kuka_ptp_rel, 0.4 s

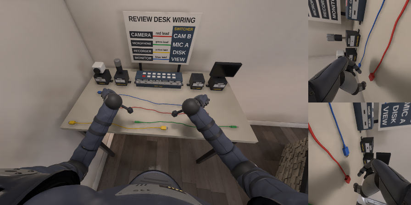R joints 24 20 -40 111 -25 -104 11, 519 -235 906, 3 -70 -71, 100 4 0, 12, tips 16 27 123, 16 64 124, 6 43 73, -10 40 65, -21 39 59. L joints 10 19 -15 116 -27 -92 -4, 503 344 906, -2 70 -71, -100 -3 0, 16, tips 15 -24 124, 16 -66 125, 6 -43 73, -10 -40 66, -21 -39 60. Torso joints 724. Camera 125 8 1428, 61 7 -79, 11 -99 0

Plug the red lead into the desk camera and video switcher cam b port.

R: PTP_REL {A1 -0.32, A2 0.20, A3 0.07, A4 -0.34, A5 0.04, A6 0.62, A7 0.32}
R: GRIP(16.7)
R: SET_thumb({thumb_x -1.0, thumb_y -6.6, thumb_z 2.5})
R: SET_index({index_x -1.2, index_y 6.4, index_z 2.6})
R: SET_middle({middle_x 0.1, middle_y -0.1, middle_z 1.6})
R: SET_ring({ring_x -0.2, ring_y -0.1, ring_z 1.1})
R: SET_little({little_x -0.2, little_y 0.0, little_z 1.2})
L: PTP_REL {A1 -0.34, A2 0.06, A3 0.03, A4 -0.29, A5 -0.05, A6 0.51, A7 0.32}
L: GRIP(17.8)
L: SET_thumb({thumb_x -0.5, thumb_y 9.8, thumb_z 2.4})
L: SET_index({index_x -1.8, index_y -11.6, index_z 2.6})
L: SET_middle({middle_x -0.3, middle_y 0.0, middle_z 2.8})
L: SET_ring({ring_x 0.4, ring_y 0.1, ring_z 1.7})
L: SET_little({little_x -0.2, little_y 0.5, little_z 1.3})
